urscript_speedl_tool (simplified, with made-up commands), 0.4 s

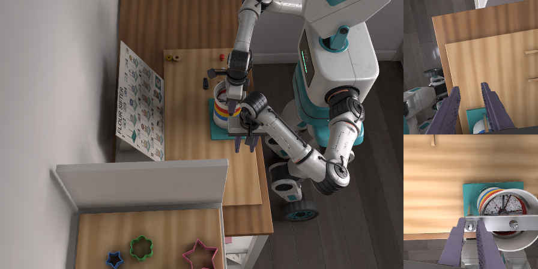R 142 1350 904, 0 100 0, 13 0 99, 20. L 172 1299 706, 1 100 0, -100 1 -4, 38. Base. Camera 1569, 2 86 50, 100 -2 0

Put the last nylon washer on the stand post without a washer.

right: speedl(in_tool([0.000, 0.000, 0.000, 0.00, 0.01, 0.00]), a=5)
right: rq_move(181)
left: speedl(in_tool([0.000, 0.000, 0.000, 0.00, 0.00, 0.00]), a=5)
left: rq_move(179)
set_base([0.000, 0.000, 0.000])
